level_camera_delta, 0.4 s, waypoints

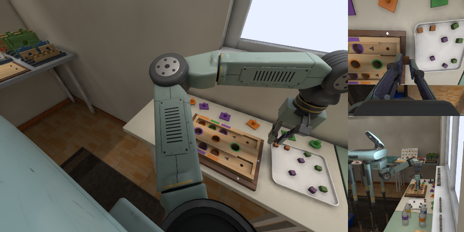R 349 394 267, 1 100 0, 87 -1 -49, 15. Base. Camera 514, 0 73 68, 100 0 0

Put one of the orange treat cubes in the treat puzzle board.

R376501577500503501497 B500500500
